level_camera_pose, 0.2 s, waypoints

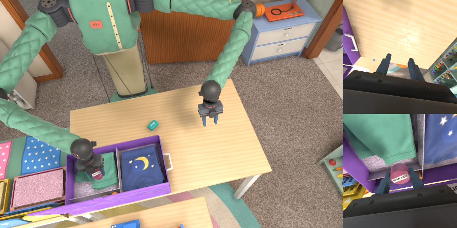R -423 1129 352, 5 97 -24, 98 0 19, 47. L 138 1055 583, 5 97 -24, 98 0 20, 47. Base. Camera 2048, -5 85 52, 100 5 0
R394782338505597476598500519047 L535764396505597476598500520047 B500500500

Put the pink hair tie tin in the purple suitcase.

R390783326505597476598500519042 L535764396504597476598500520047
